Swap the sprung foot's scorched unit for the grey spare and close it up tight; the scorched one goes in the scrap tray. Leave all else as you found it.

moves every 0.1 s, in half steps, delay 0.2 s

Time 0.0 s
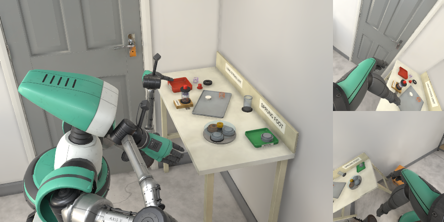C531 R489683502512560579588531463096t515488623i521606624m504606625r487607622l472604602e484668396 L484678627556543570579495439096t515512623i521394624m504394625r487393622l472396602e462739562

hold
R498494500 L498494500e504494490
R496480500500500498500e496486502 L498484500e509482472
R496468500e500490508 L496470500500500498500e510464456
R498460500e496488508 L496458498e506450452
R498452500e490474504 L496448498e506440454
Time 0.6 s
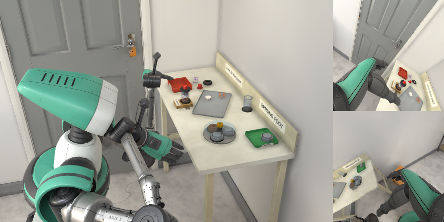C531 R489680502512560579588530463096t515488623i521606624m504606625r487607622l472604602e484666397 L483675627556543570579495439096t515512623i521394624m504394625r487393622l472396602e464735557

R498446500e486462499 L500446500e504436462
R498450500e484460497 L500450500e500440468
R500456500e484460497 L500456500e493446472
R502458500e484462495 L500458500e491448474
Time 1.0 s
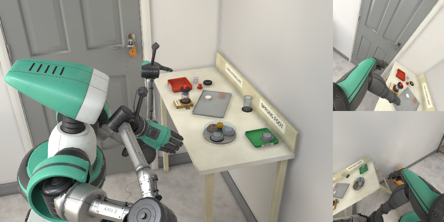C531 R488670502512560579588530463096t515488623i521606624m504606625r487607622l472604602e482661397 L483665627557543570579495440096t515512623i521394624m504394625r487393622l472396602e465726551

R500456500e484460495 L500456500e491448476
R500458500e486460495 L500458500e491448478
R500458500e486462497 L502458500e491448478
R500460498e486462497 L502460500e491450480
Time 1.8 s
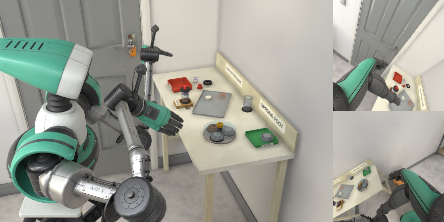C531 R489653502512560579588530464096t515488623i521606624m504606625r487607622l472604602e476645396 L483647627556543571580495440096t515512623i521394624m504394625r487393622l472396602e462703541

R500462500e492466500 L500462500e493450478
R502472500500500502500e492470498 L502472500e487454475
R502482500e494482498 L502482500e489466475
Re498496500 L502494498e495484484
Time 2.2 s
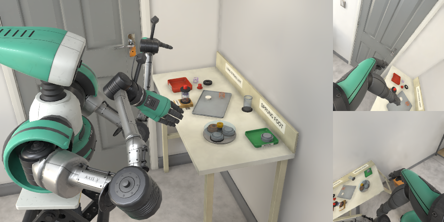C531 R489644502512560579588530464096t515488623i521606624m504606625r487607622l472604602e474637396 L483639627556543571580495440096t515512623i521394624m504394625r487393622l472396602e461693537

R500502500 Le502498492
R502500500 L502500500500500502500
hold
hold
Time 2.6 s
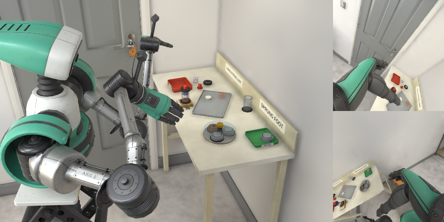C531 R489644502512560579588531463096t515488623i521606624m504606625r487607622l472604602e474636396 L484638627556543571580495440096t515512623i521394624m504394625r487393622l472396602e459688533

B501502500
B504508500
B509517500
B515528501
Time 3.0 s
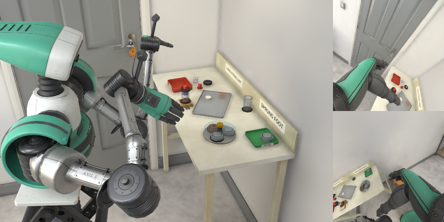C531 R489643502512560579588531464096t515488623i521606624m504606625r487607622l472604602e474635396 L484638627556543571580496440096t515512623i521394624m504394625r487393622l472396602e460688533

B520539501
B524548502
B527554502
B530558502
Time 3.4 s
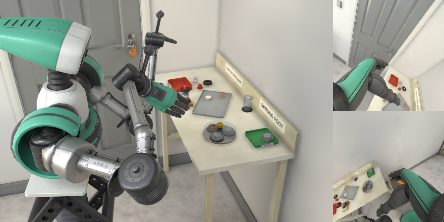C531 R495643515512560579588531464096t515488623i521606624m504606625r487607622l472604602e479635406 L489637639556543571580496440096t515512623i521394624m504394625r487393622l472396602e464688544

B531561501
B531561501
B531560502
B529556502
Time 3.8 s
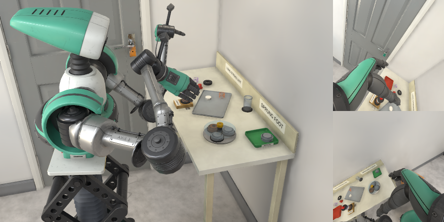C531 R506643541511560579588531464096t515488623i521606624m504606625r487607622l472604602e490635431 L500638665555544571580496440096t515512623i521394624m504394625r487393622l472396602e475688569

B526551502
B522544501
B518535501
B513525500
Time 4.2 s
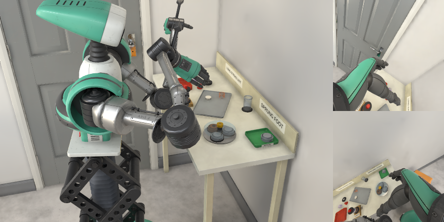C531 R517644566511560579588531464096t515488623i521606624m504606625r487607622l472604602e501635455 L510639690555544571580496441096t515512623i521394624m504394625r487393622l472396602e485688593

B507514500
hold
hold
hold
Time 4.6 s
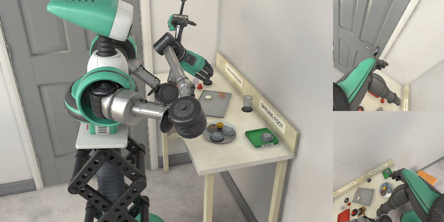C531 R521644575511560579588531464096t515488623i521606624m504606625r487607622l472604602e506635467 L514639700555544571580496441096t515512623i521394624m504394625r487393622l472396602e490688605

hold
hold
hold
hold
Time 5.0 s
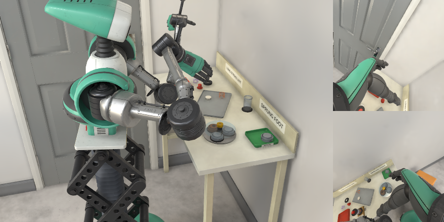C531 R520643573511560579588531465096t515488623i521606624m504606625r487607622l472604602e506635467 L513638698555543571580496441096t515512623i521394624m504394625r487393622l472396602e490688605

hold
hold
E507505
E529520
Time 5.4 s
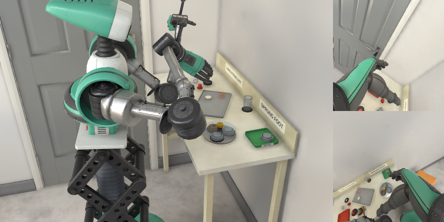C531 R520643574511560579588531465096t515488623i521606624m504606625r487607622l472604602e506635467 L513638698555544571580496441096t515512623i521394624m504394625r487393622l472396602e490688605

E561541
E590560
E603568
E593561
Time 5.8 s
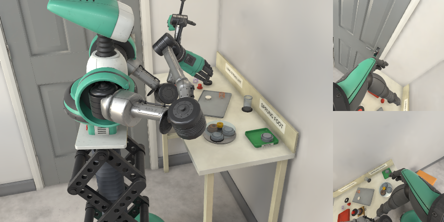C531 R520643574511560579588531465096t515488623i521606624m504606625r487607622l472604602e506635467 L513638699555544571580496441096t515512623i521394624m504394625r487393622l472396602e490688605

E563542
hold
hold
hold
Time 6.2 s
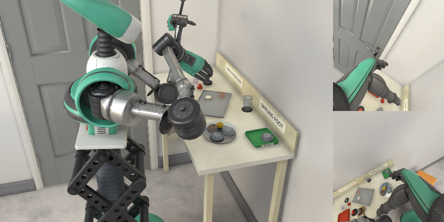C531 R520643574511560579588531465096t515488623i521606624m504606625r487607622l472604602e506635467 L513638698555544571580496441096t515512623i521394624m504394625r487393622l472396602e490688605

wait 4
Lr500501500
Li501500500m501500500r500518501l500505503
Li502500500r501547490l503533506
Lm502500500r502563461l507560489
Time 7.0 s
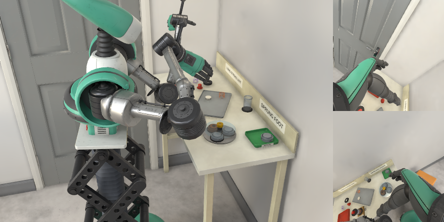C531 R520643574511560579588531465096t515488623i521606624m504606625r487607622l472604602e506635467 L513638699555544571580496441096t515512623i521394624m504394625r487393622l472396602e490688605

Li502500500r502546449l507558460
Lr502519456l502531454
Lr501503479l501506468
Lr500500493l500499491
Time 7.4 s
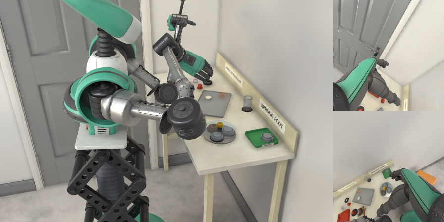C531 R520643574511560579588531465096t515488623i521606624m504606625r487607622l472604602e506635467 L513638699555544571580496441096t515512623i523395624m506394625r489457588l478455593e490688605

Lr500500498l501500496
Ri499500500m500495500r500499500 Lr500500499
Ri497500500m500471496r500482501l500495503
Ri495500500m501446477r501452490l503467506
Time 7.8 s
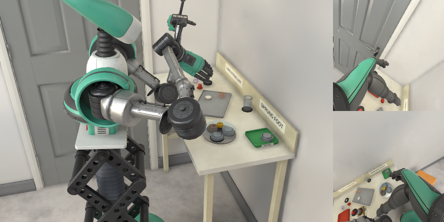C531 R520643574511560579588531465096t515488623i521606624m504606625r487607622l472604602e506635467 L513638699555544571580496441096t515512623i524395624m506394625r490460567l478461561e490688605

Ri495500500m502446460r502437461l507440489
Rm502467455r502455449l507442460
Rm501489470r501481460l502469454
Rr501498479l501494468
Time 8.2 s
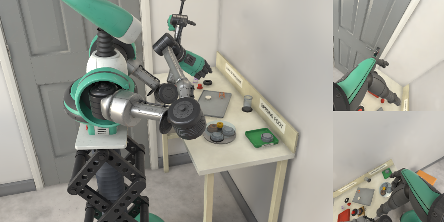C531 R520643574511560579588531465074t515488623i516605624m505549596r489548599l477557602e506635467 L513638699555544571580496441096t515512623i524395624m506394625r490460566l479461560e490688605

Rl501500491
Rr501500498l501500498
Rr500500498l500500498
Rl500501497
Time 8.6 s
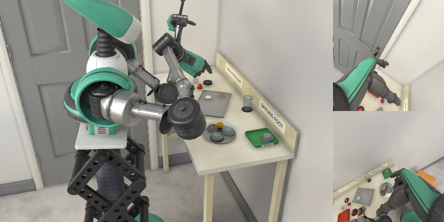C531 R520643574511560579588531465072t515488623i515605624m506544575r490540566l478539560e506635467 L513638699555544571580496441096t515512623i524395624m506394625r490460566l479461560e490688605

Rl500500498
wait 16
R499500502502500501500
R498504506506500506500
R497508515512502515500
R496510524520504525500e504514505
R495514533527508535500e504516508
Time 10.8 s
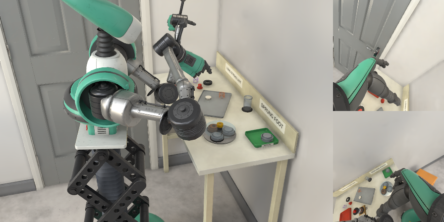C531 R520644576508557582586537466072t515488623i515605624m506544575r490540566l478539560e506637468 L513638699555544571580496441096t515512623i524395624m506394625r490460566l479461560e490688605

R492518541535510545500e504526508
R491520547540514555500e506538509
R490520551545518566500e505542511
R494518553549522578500e503546514
